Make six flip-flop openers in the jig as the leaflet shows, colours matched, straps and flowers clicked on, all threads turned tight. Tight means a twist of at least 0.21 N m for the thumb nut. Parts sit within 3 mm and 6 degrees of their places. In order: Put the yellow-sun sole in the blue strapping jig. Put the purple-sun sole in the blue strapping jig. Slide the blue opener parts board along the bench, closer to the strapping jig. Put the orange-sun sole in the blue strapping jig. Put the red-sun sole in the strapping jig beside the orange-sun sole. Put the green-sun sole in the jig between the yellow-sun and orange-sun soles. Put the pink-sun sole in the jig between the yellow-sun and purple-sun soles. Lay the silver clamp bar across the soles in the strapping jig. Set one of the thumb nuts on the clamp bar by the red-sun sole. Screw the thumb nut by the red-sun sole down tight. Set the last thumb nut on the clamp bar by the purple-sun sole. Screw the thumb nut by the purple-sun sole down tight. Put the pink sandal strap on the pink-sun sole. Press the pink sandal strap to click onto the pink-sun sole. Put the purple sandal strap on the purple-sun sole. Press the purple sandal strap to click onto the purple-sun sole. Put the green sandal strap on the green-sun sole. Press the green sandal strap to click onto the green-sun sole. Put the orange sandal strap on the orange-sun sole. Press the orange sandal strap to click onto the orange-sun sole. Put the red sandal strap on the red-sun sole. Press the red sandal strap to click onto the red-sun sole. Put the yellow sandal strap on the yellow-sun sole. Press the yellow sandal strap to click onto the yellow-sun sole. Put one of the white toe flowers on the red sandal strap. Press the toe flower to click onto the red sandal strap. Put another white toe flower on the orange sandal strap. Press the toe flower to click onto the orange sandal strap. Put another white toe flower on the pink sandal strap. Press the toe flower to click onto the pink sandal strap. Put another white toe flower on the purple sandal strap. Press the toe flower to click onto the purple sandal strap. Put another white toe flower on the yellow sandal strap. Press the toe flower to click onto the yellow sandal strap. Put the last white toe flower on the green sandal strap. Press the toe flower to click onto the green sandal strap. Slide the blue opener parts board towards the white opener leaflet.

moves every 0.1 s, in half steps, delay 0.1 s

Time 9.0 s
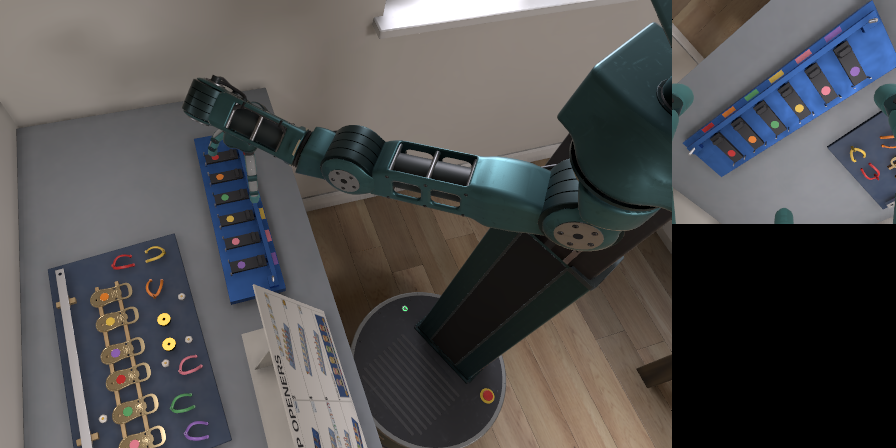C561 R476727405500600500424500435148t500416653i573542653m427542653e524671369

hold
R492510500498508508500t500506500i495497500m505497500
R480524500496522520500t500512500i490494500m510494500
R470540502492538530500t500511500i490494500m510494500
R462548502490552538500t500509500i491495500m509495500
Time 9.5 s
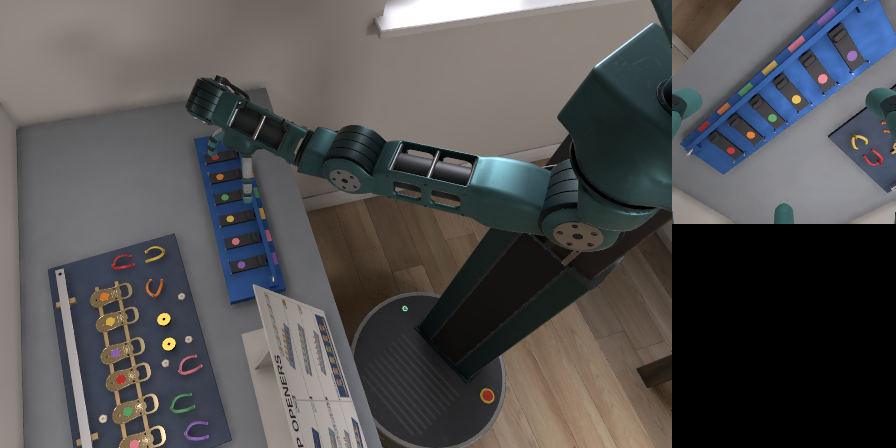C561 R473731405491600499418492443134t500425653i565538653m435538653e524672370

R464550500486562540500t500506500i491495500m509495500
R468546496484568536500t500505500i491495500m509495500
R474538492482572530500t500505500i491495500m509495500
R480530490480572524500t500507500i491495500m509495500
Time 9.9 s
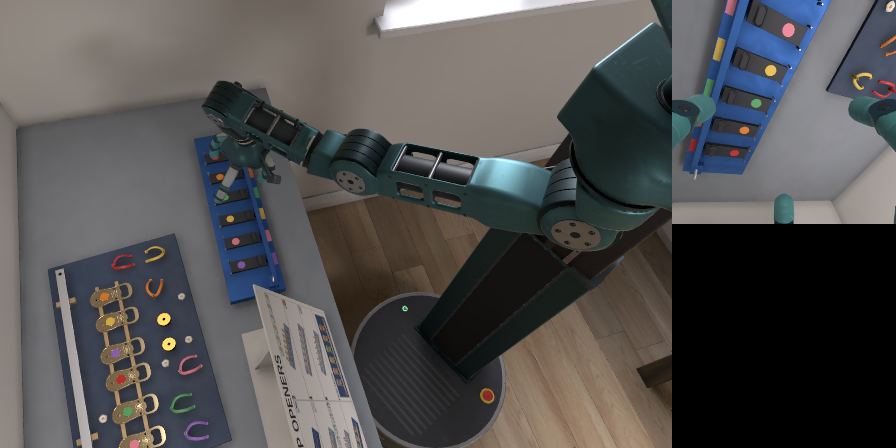C561 R465741405464593500407465486112t500433653i554531653m446531653e528678373

R488526488478572518500t500508500i491495500m509495500
R492522488476574512500t500508500i490494500m510494500
R498520484474574508500t500508500i490494500m510494500
R502514482474574504500t500508500i490494500m510494500
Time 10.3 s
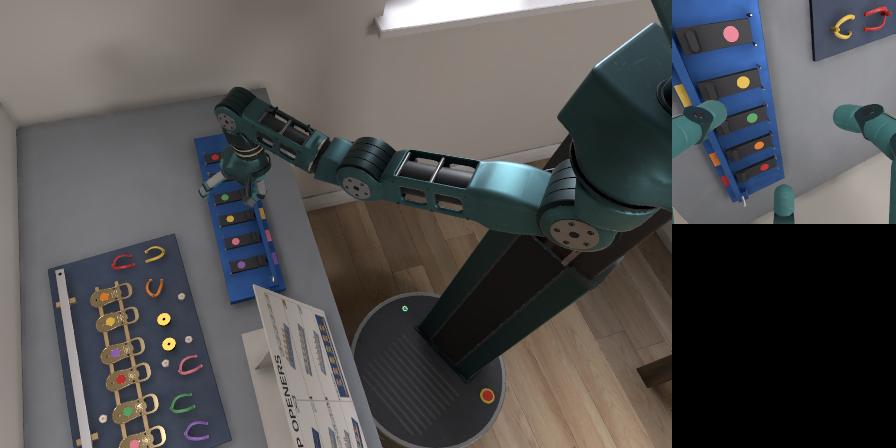C561 R462746402456589508420456540088t500443653i543525653m457525653e531684374

R506510480472574502500t500508500i489494500m511494500
R510504478470574500500t500509500i490494500m510494500
R516502474470574496500t500512500i495497500m505497500
R522498472470572494500t500512500i496498500m504498500
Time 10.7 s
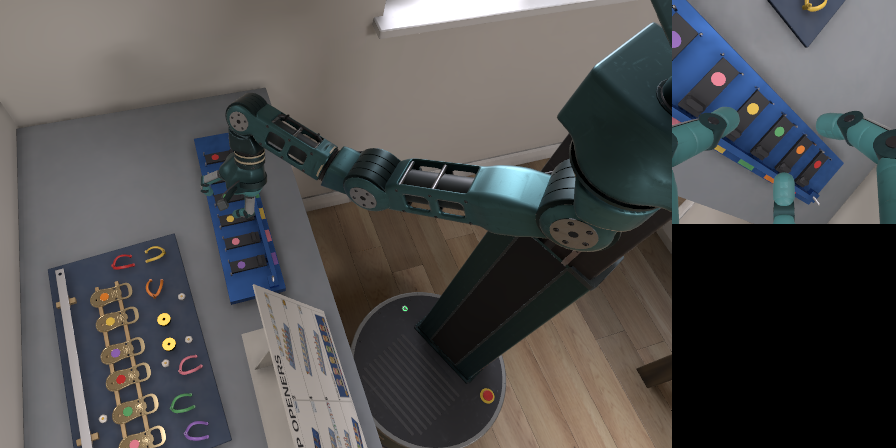C561 R463748398461591513455469583063t500453653i531518653m469518653e535691374

R530492468470572492500t500505499i498499499m502499499
R536488464470572492500t500507498i489494496m511494496
R542482458470574492500t500504500i499500500m501500500
R548480454472574494500t500505499i495497499m505497499
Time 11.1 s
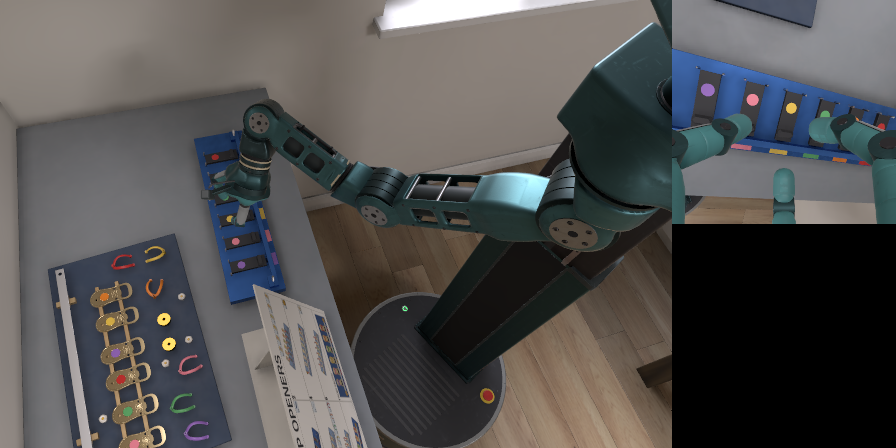C561 R470746391472595511503490599046t500464652i525514651m475514651e541701371

R554476452476576496500t500511497i489494496m511494496
R558474450478576498500t500501501i503502501m497502501
R562472447478576504500
R564470447478576508500t500495502
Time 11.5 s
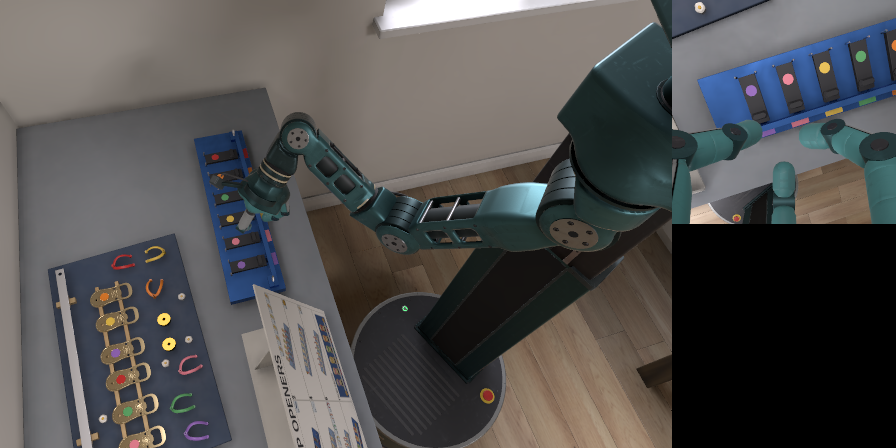C561 R481740380478597507554506584037t500470652i522513651m478513651e553715364

R566468445478576512500
R568468445476574516500
R572466445474572520500
R574464445472568522500
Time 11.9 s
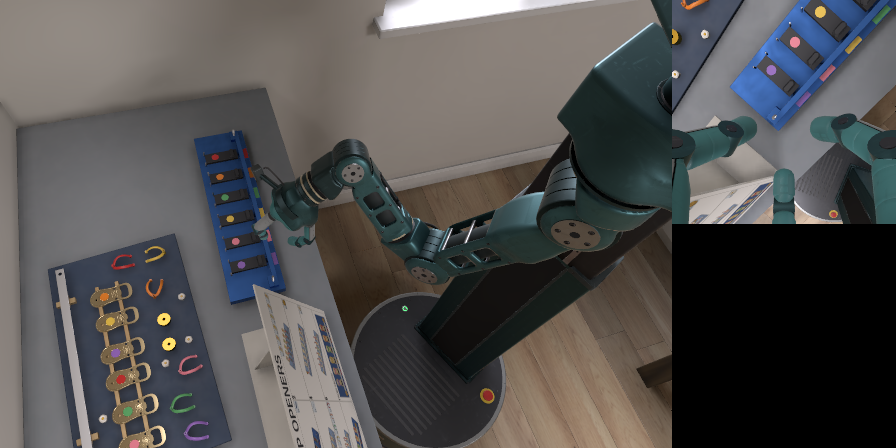C561 R495734369471596504588525542049t500467653i528516653m472516653e568726354

R568468449474556520500
R554476462478542518500
R532486476486526512500
R512494490494510504500
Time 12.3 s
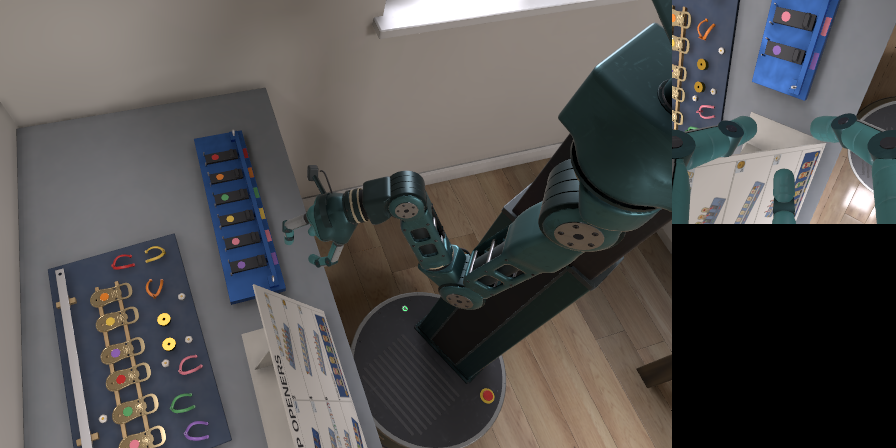C561 R508727359458591501591542502049t500467653i528516653m472516653e585733344

hold
hold
hold
hold
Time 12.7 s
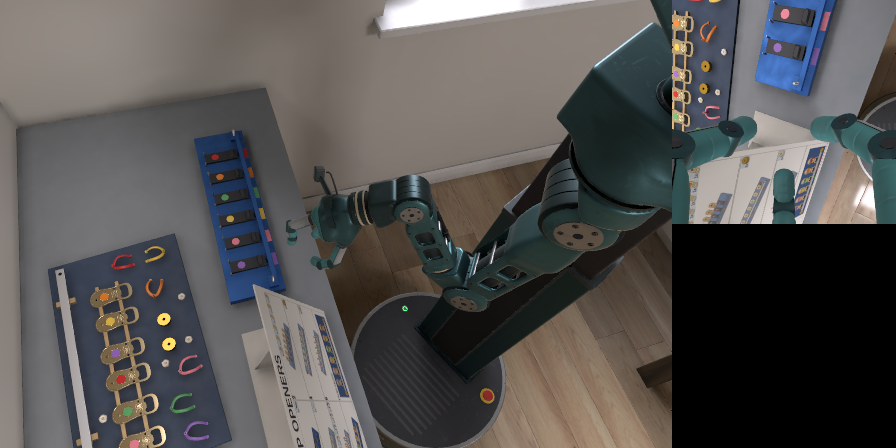C561 R508727359458591500591542499049t500467653i528516653m472516653e588733343

B500500498
B500500493
B500500485
B500500477
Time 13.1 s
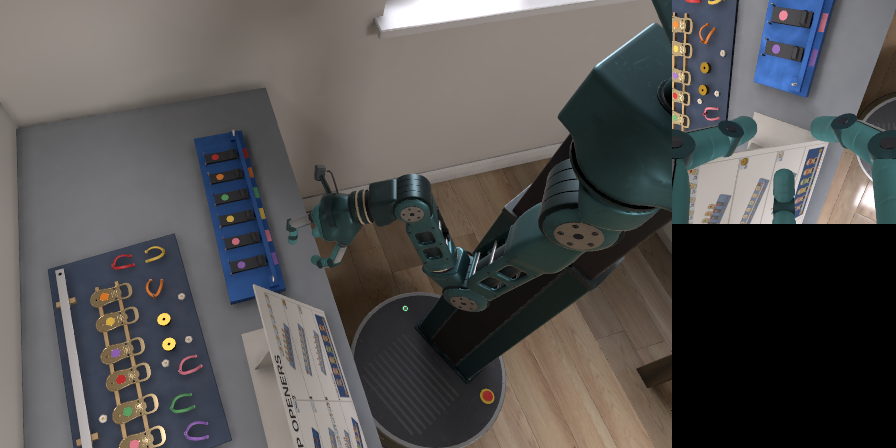C561 R508727360458591501591542498049t500467653i528516653m472516653e587733343

R500500502 B500500470
B500500463
B500500456
B500500449
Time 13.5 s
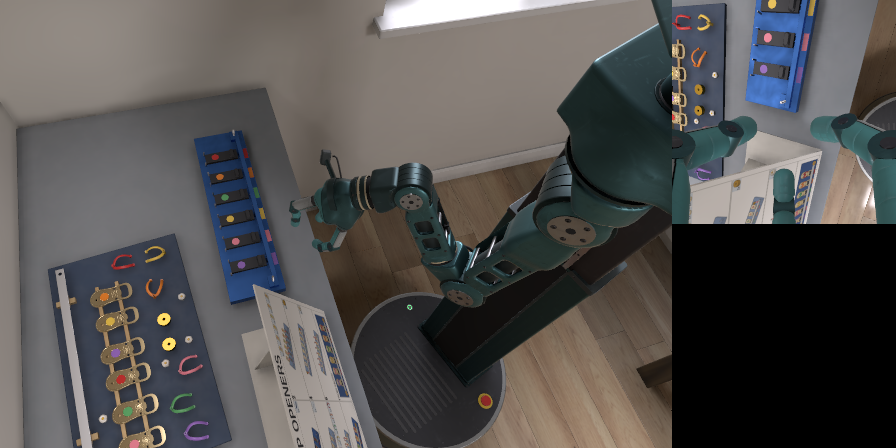C561 R510727370458591505590542490049t500467653i528516653m472516653e587733346

B500500444
R500500502500502500500 B500500439
B500500433
B500500428
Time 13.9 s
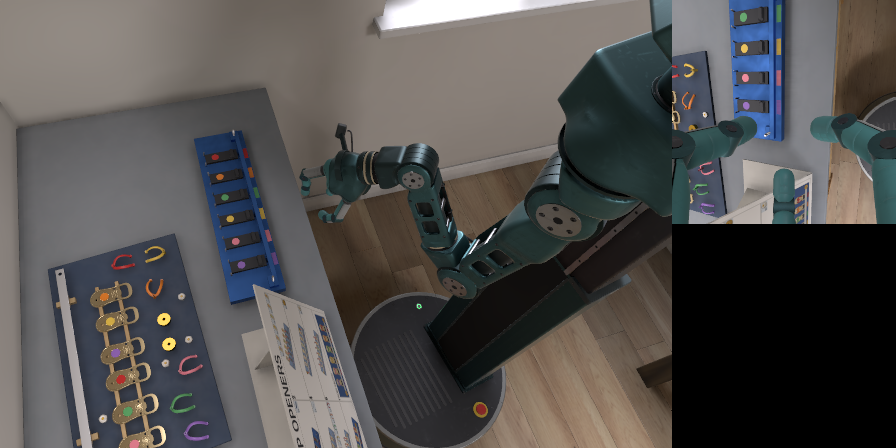C561 R514727388460591512587542474049t500467653i528516653m472516653e586733350

B500500424
B500500422
B500500418
B500500416
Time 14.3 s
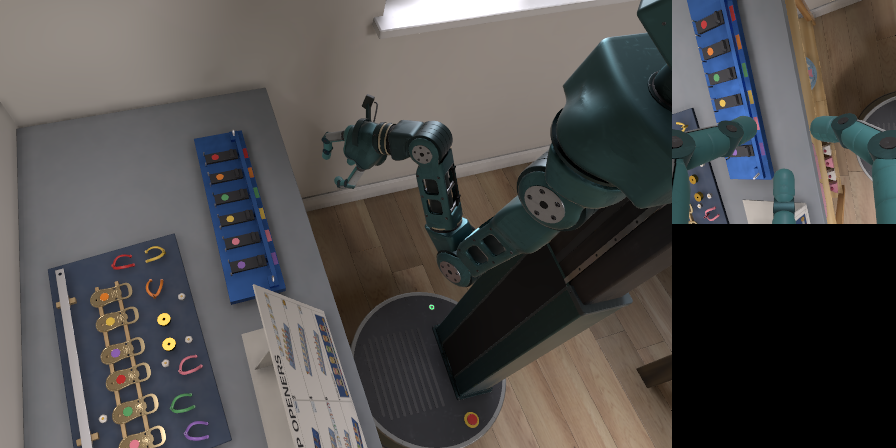C561 R525727410463591521579542456049t500467653i528516653m472516653e587733357

B500500414
B500500413
B500500412
B500500413
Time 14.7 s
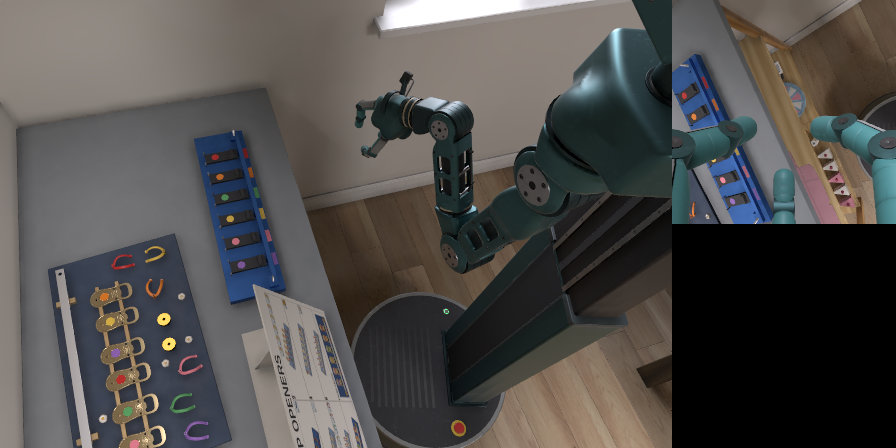C561 R542727430470591529565542437049t500467653i528516653m472516653e589733364

B500500414
B500500416
B500500418
B500500421
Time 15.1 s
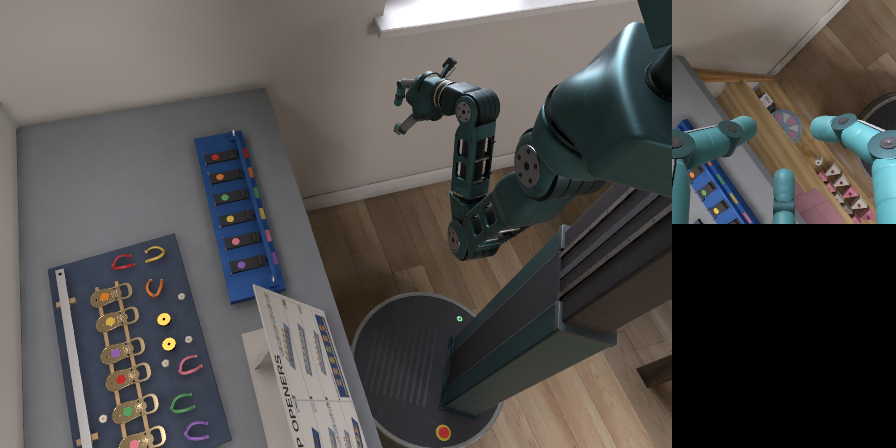C561 R564727446478591536548542423049t500467653i528516653m472516653e593733370

B500500424
B500500429
B500500434
B500500439
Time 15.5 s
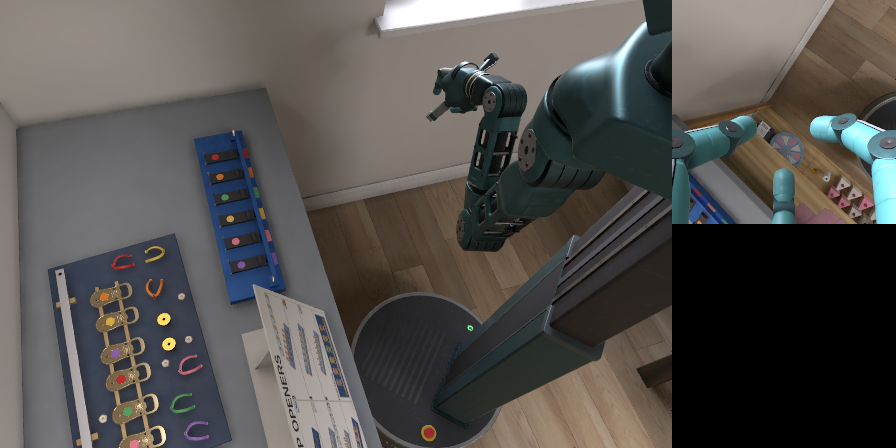C561 R586727455486591540530542414049t500467653i528516653m472516653e598733374

B500500445
B500500451
B500500458
R498500500 B500500464
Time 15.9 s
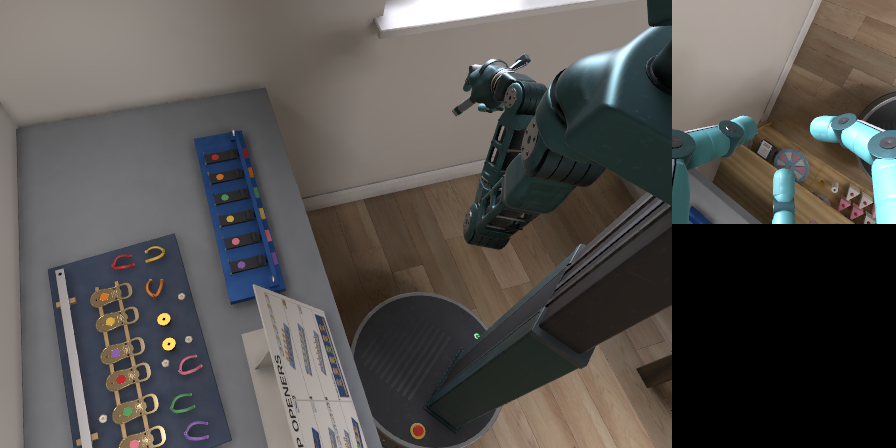C561 R603727458493591542516542411049t500467653i528516653m472516653e602733377

B500500471
B500500478
B500500486
R498500500500498500500 B500500493
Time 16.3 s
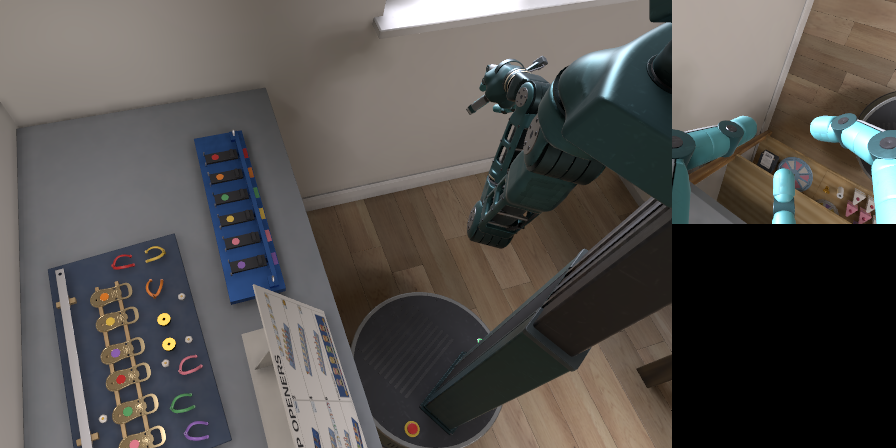C561 R611727459496591542509542410049t500467653i528516653m472516653e604733378

B507500499
R500500500500500500500 B521500501
B537500501
B548500501
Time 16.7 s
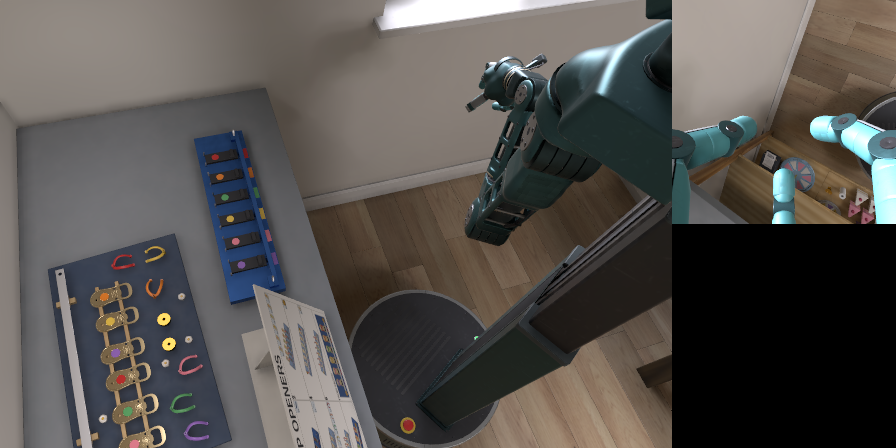C561 R609726461495590543509543410049t500467653i528516653m472516653e602733380

R489504509 B552500501
B549500501
B538500500
B520500500
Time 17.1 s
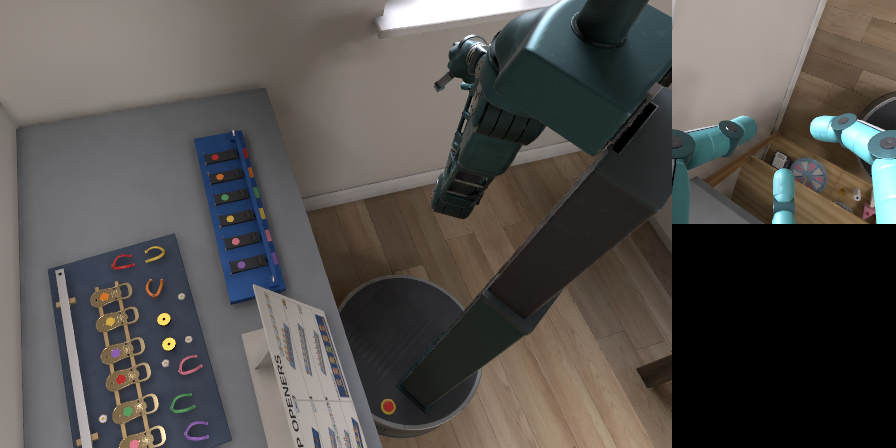C561 R591727477496591542509542410049t500467653i528516653m472516653e587733394

hold
B500500500
B501500500
B503500500
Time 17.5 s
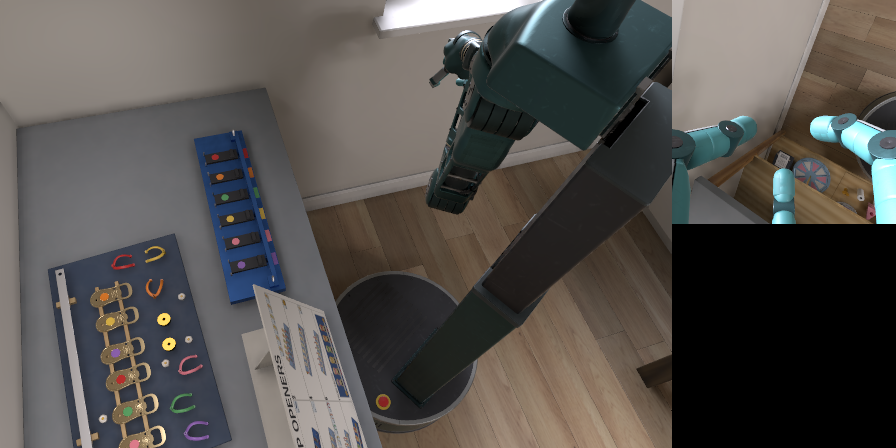C561 R590727478496591542509542410049t500467653i528516653m472516653e583733398

B504500500
B505500500
B506500500
B506500500
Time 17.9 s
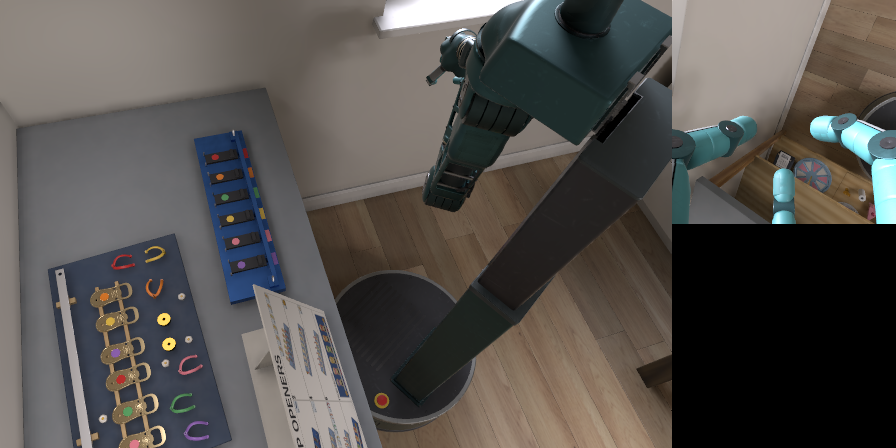C561 R588727480496591542509542410049t500467653i528516653m472516653e582733399

B507500500
B508500500
B509500500
B509500500
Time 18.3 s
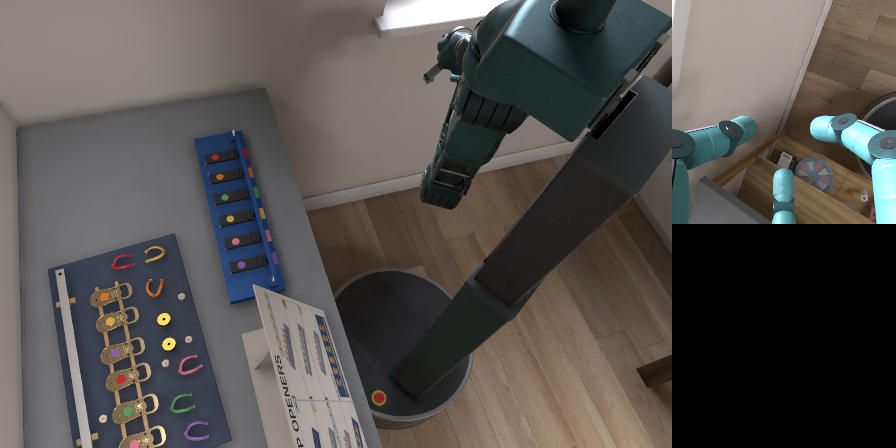C561 R586727482496591542509542410049t500467653i528516653m472516653e580733401

B510500500
B510500500
B511500500
B511500500
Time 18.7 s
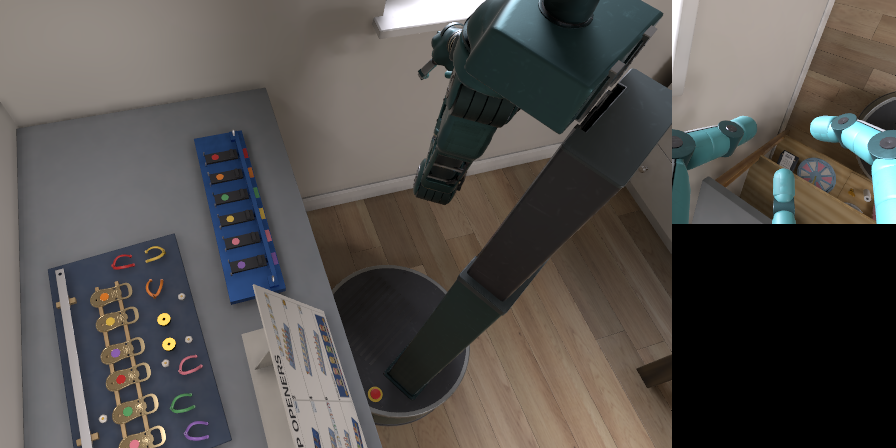C561 R583727484496591542509542410049t500467653i528516653m472516653e577733404

B511500500
B511500500
B511500500
B511500500
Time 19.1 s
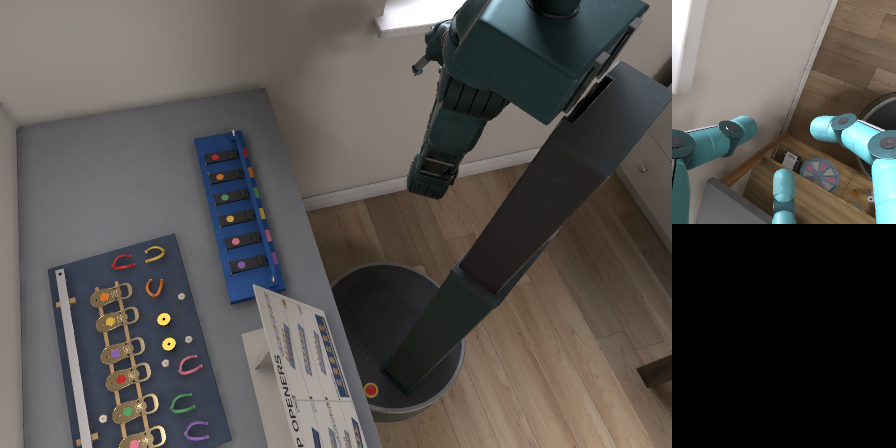C561 R580727488496591542509542410049t500467653i528516653m472516653e573733407

B511500500
B511500500
B510500500
B510500500
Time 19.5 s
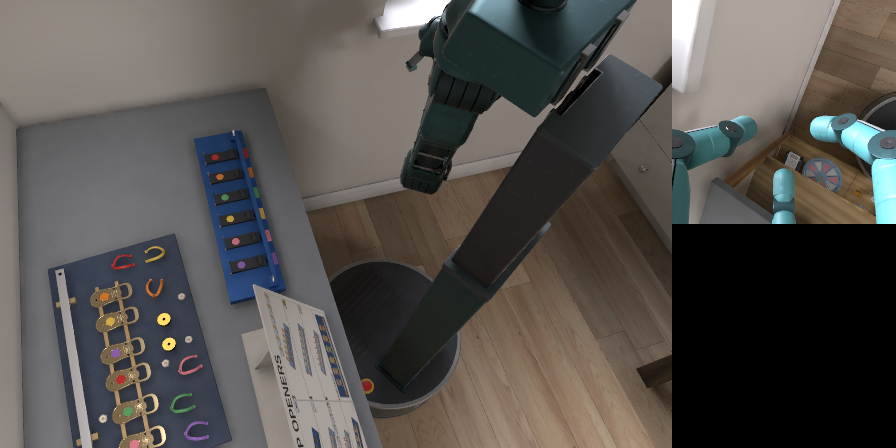C561 R576727491496591542509542410049t500467653i528516653m472516653e570733410

B510500500
B509500500
B508500500
B508500500
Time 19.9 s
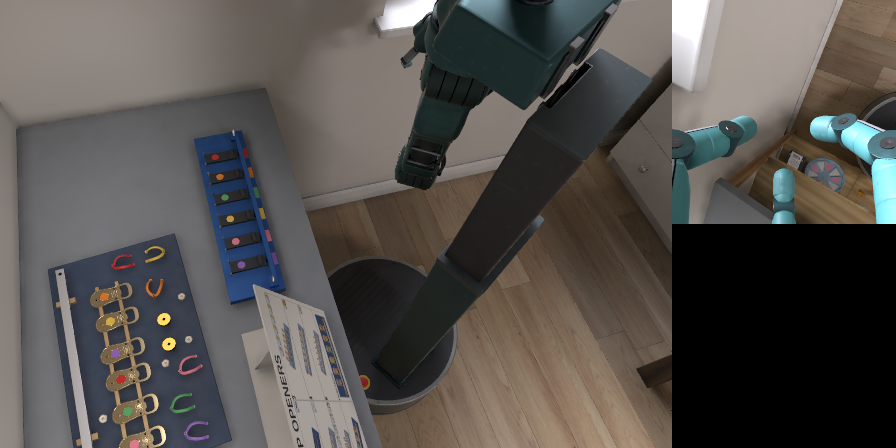C561 R573727494496591542509542410049t500467653i528516653m472516653e567733413

B507500500
B506500500
B505500500
B505500500
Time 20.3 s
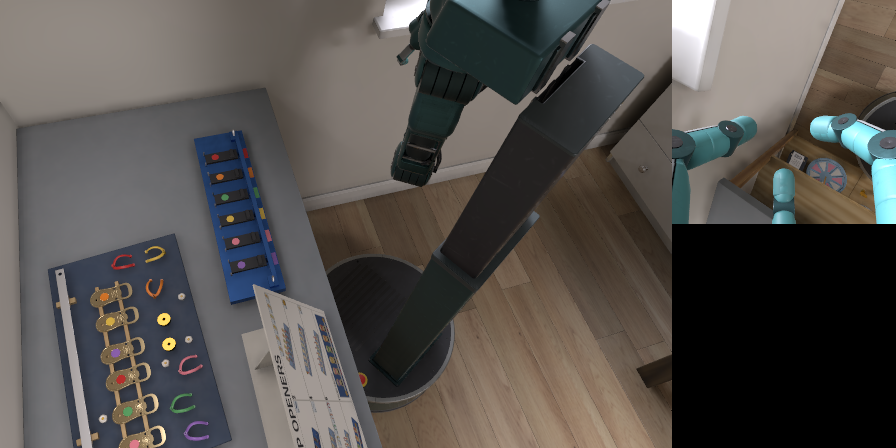C561 R571727495496591542509542410049t500467653i528516653m472516653e565733415

B504500500
hold
B501500500
hold
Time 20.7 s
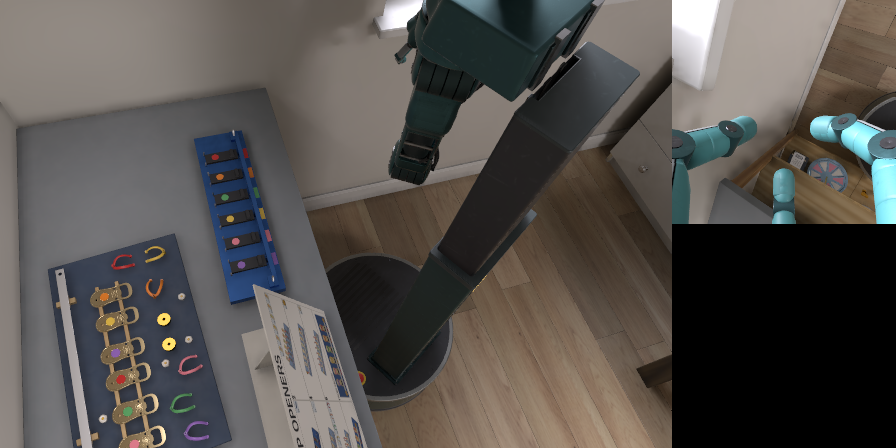C561 R570727496496591542509542410049t500467653i528516653m472516653e564733416

hold
hold
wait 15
E501500
E513500
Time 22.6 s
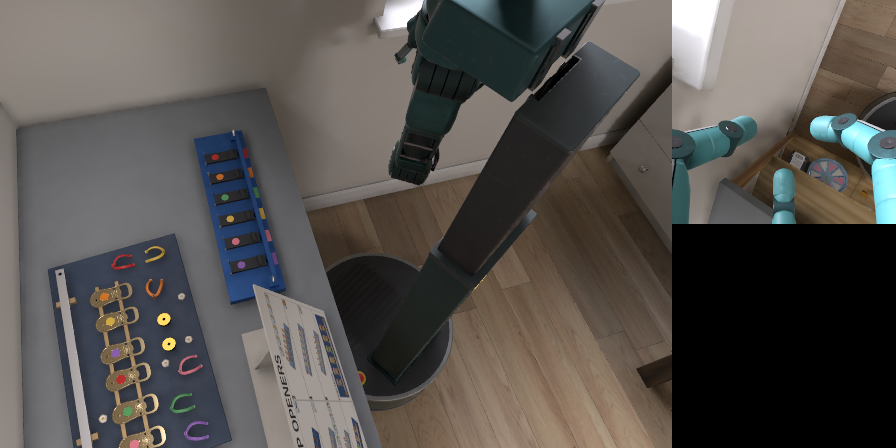C561 R570727496496591542509542410049t500467653i528516653m472516653e563733416

E534500
E564500
E594500
E621500
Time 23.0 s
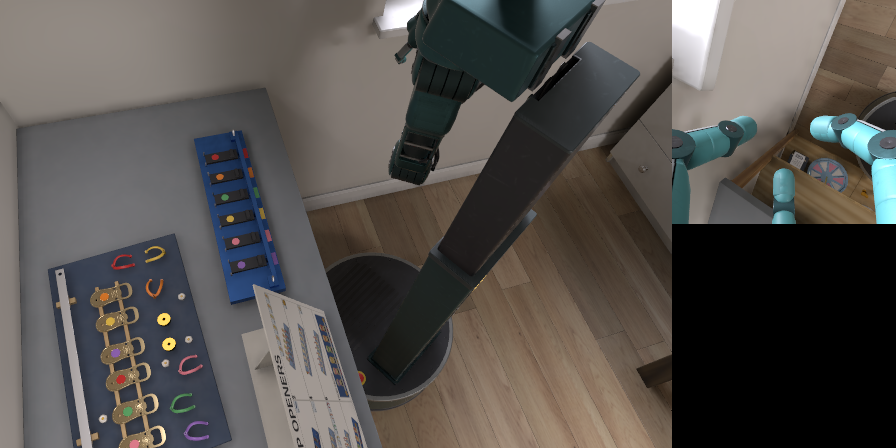C561 R570727496496591542509542410049t500467653i528516653m472516653e563733416

E643500
E660500
E669500
E672500
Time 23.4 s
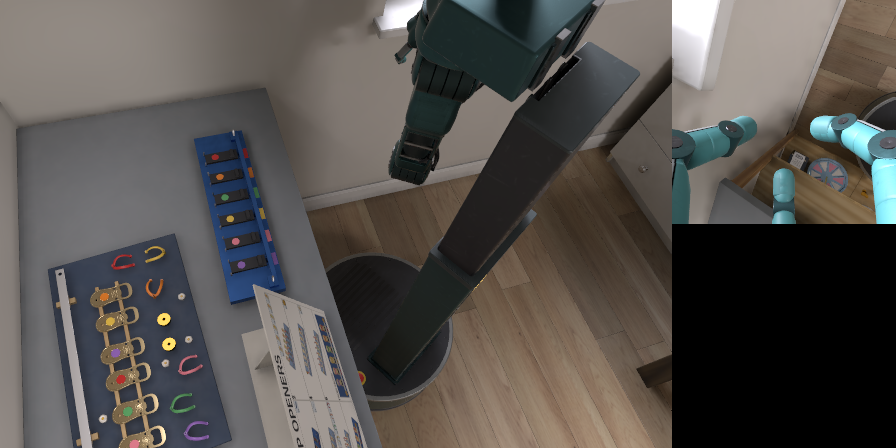C561 R570727496496591542509542410049t500467653i528516653m472516653e563733416

E666500
E654501
E634501
E608500
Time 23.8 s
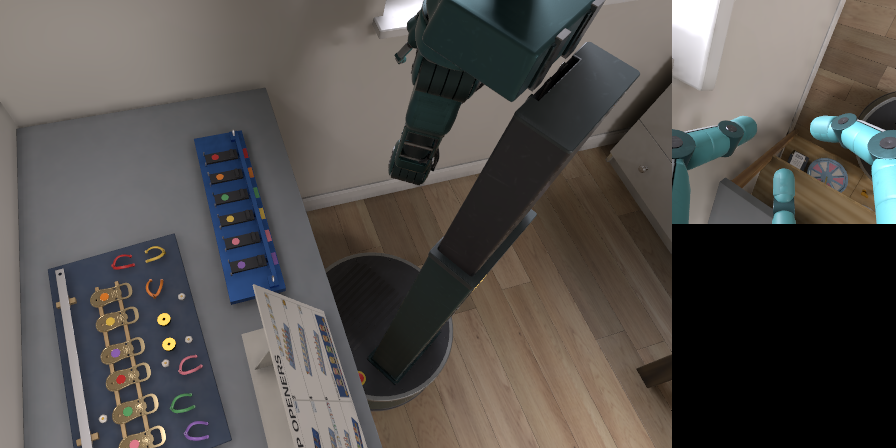C561 R570727496496591542509542410049t500467653i528516653m472516653e563733416

E578500
E546500
hold
hold
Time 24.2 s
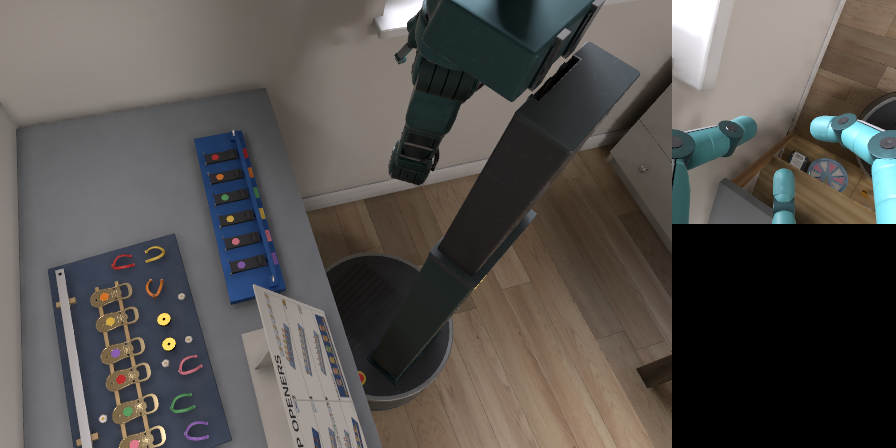C561 R570727496496591542509542410049t500467653i528516653m472516653e563733416

hold
hold
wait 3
B500500505
B500500514
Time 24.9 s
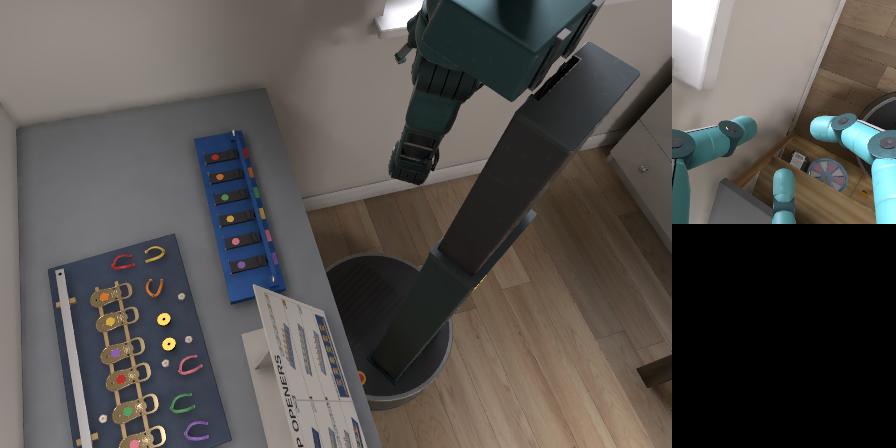C561 R570727496496591542509542410049t500467653i528516653m472516653e563733416

B500500525
R498500499 B500500534
B500500543
B500500552
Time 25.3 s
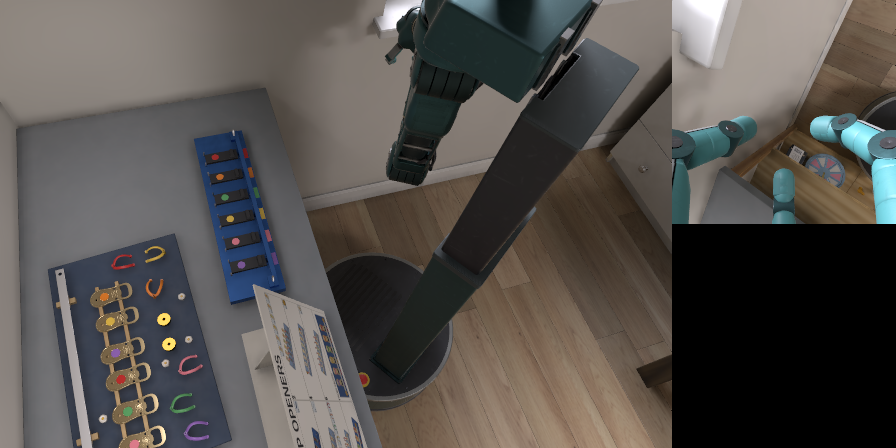C561 R562727496493591542516542411049t500467653i528516653m472516653e562733415

B500500560
R498500499 B500500567
B500500573
B500500577
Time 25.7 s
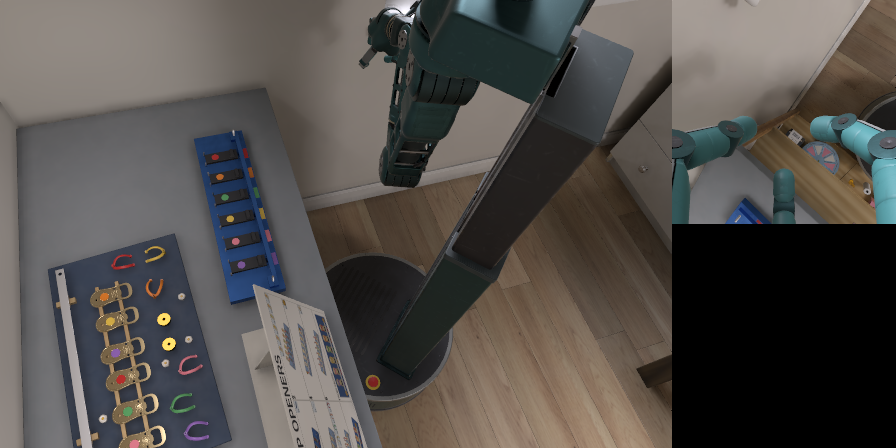C561 R543727492485591540532542415049t500467653i528516653m472516653e558733412

B500500580
B500500582
B500500584
B500500583
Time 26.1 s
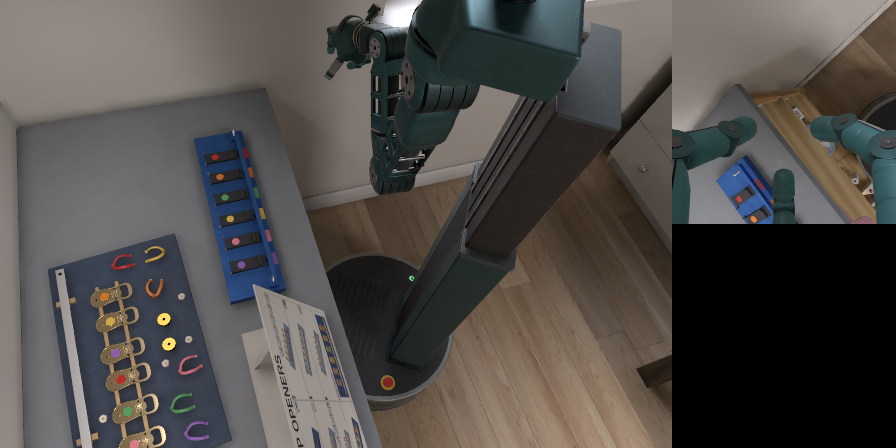C561 R520727481476591535551542425049t500467653i528516653m472516653e553733408

B500500583
B500500579
B500500575
B500500569
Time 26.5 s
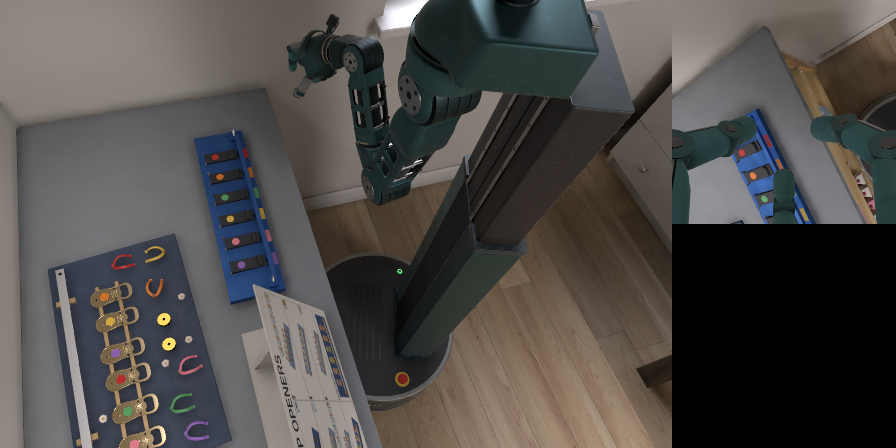C561 R499727466469591529567542439049t500467653i528516653m472516653e549733402

B500500563
B500500555
B500500547
B500500539
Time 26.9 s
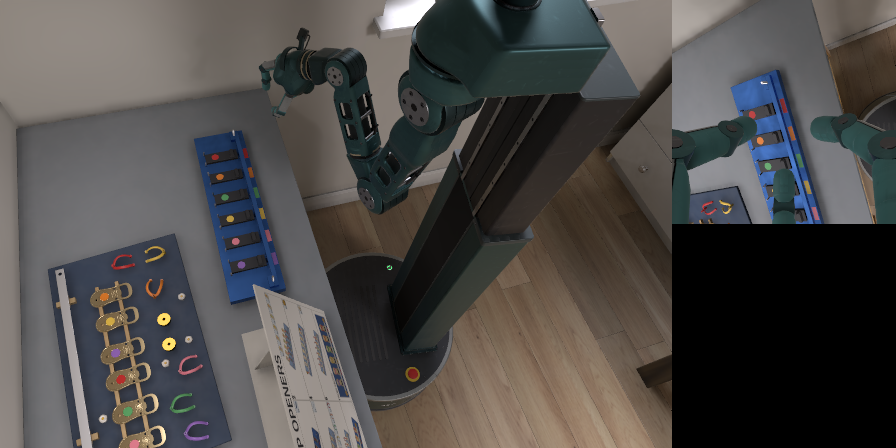C561 R487727451464591523577542452049t500467653i528516653m472516653e547733397

R501500502 B500500529
B500500519
hold
R501500502
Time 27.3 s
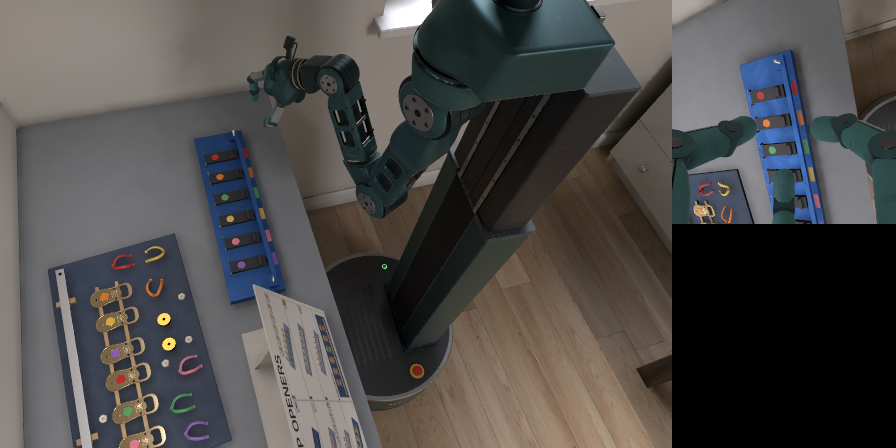C561 R482727444463591520580542458049t500467653i528516653m472516653e546733394

hold
hold
hold
hold
E489500
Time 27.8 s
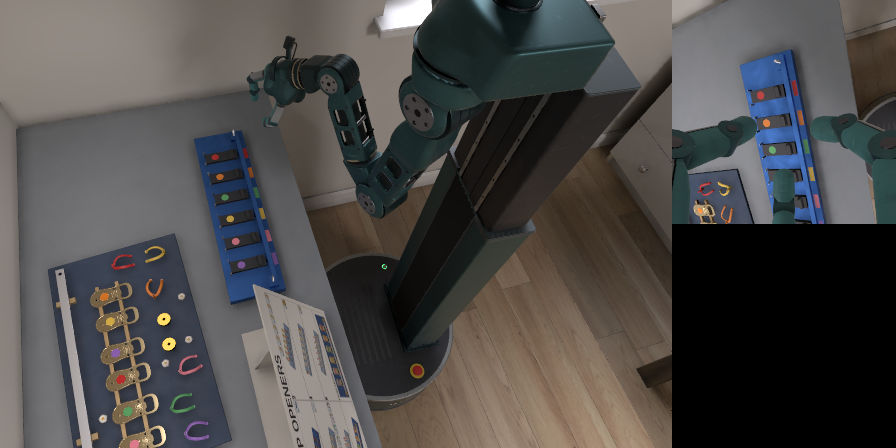C561 R483727445463591520580542458049t500467653i528516653m472516653e546733395

E466501
E434502
E400503
E372504
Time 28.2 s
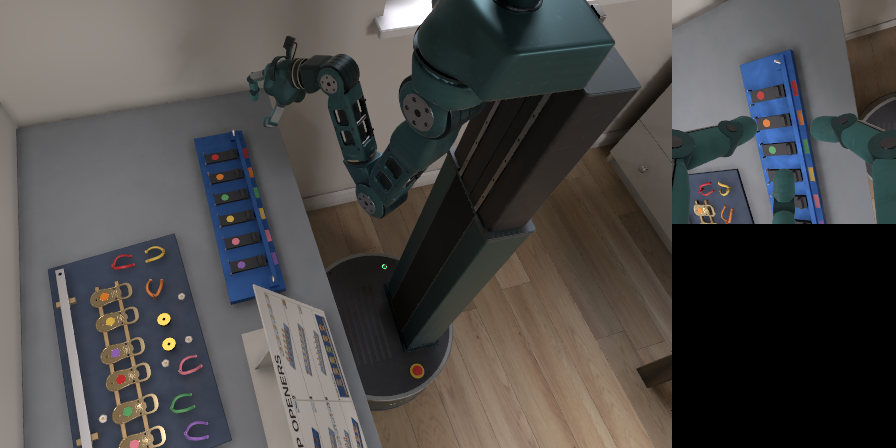C561 R483727445463591520580542458049t500467653i528516653m472516653e546733395

E353505
E344505
E346505
E359504
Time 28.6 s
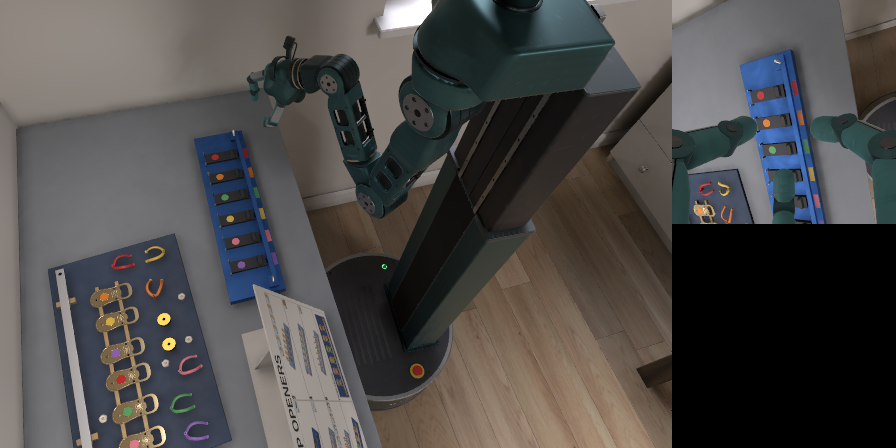C561 R483727445463591520580542458049t500467653i528516653m472516653e546733395

E382504
E414503
E449502
hold
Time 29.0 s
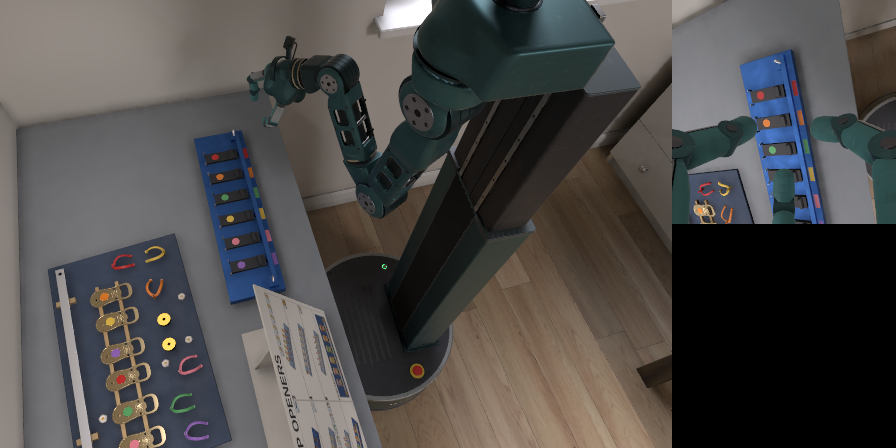C561 R483727445463591520580542458049t500467653i528516653m472516653e546733394

hold
hold
hold
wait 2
R484508482500492498500
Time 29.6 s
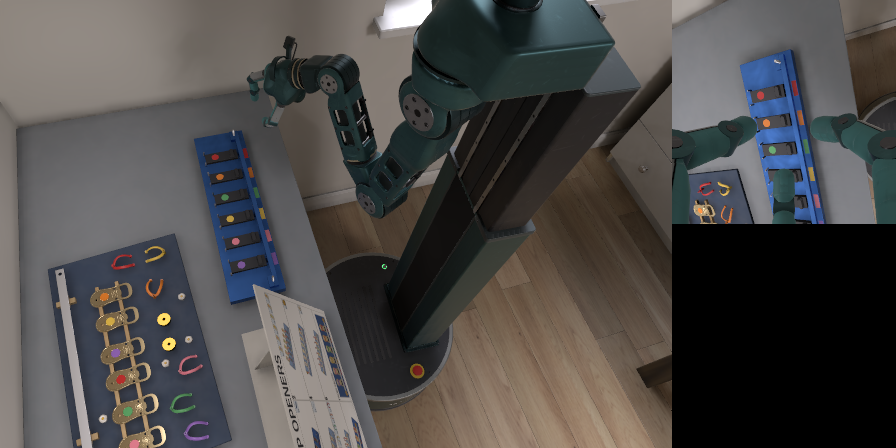C561 R483727445463591520580542458049t500467653i528516653m472516653e546733394

R466516460500484498500
R451526439500476496500
R441530427500470496500
R435532421500468496500
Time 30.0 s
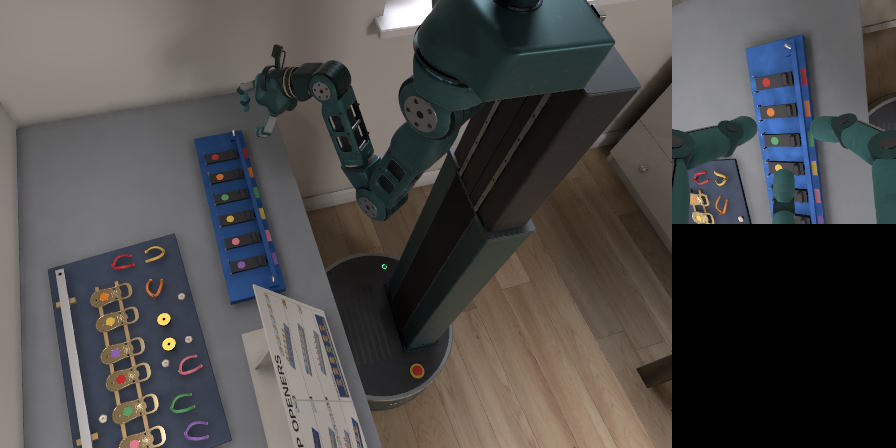C561 R477730438463591516585541466049t500467653i528516653m472516653e546733392

R435532421500468496500
R437532419502468498500
R437532419502470498500
R437532417502472500500
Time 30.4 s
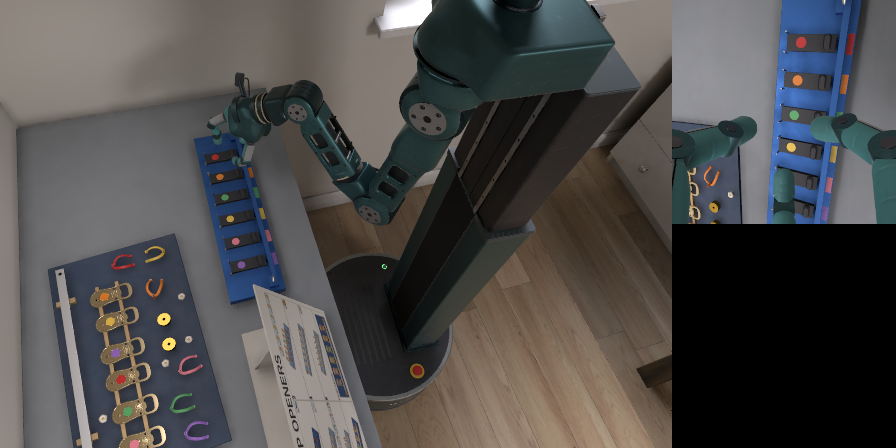C561 R463737421463592509592538487049t500467653i528516653m472516653e545733390

R435530417500474500500
R437532417500476500500
R437532419500476502500
R437532417500478502500
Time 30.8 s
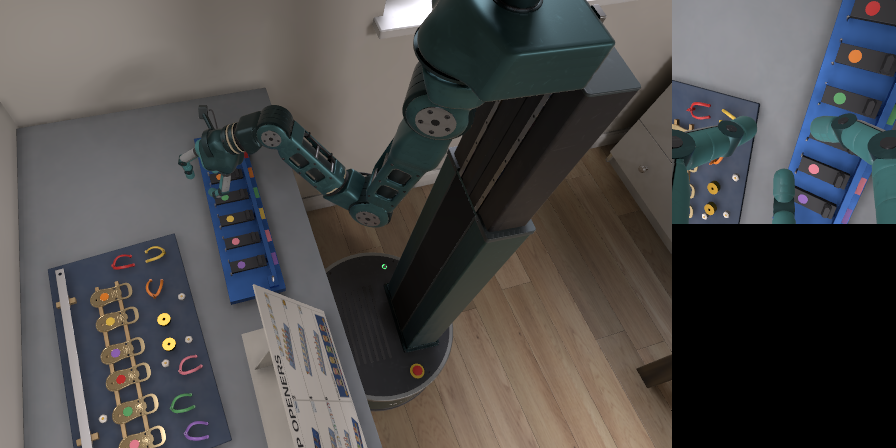C561 R450744403463593503593537505049t500467653i528516653m472516653e541733388

R437530417498480502500
R437530417498482502500
R437530417498484502500
R437530417498486504500
